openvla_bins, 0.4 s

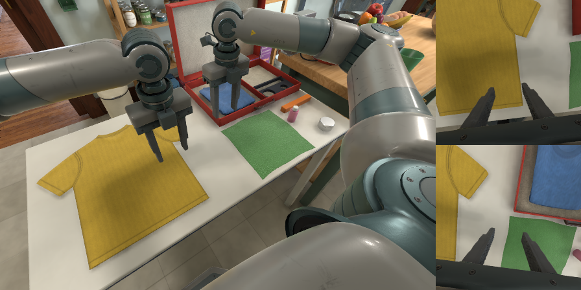R 24 -118 652, 1 65 76, 83 -42 36, 63. L -124 15 531, -1 64 77, 83 -42 36, 63. Base. Camera 548, 0 -65 -76

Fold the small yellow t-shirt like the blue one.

71 131 154 127 127 128 96 151 164 135 128 129 128 97 128 128 128
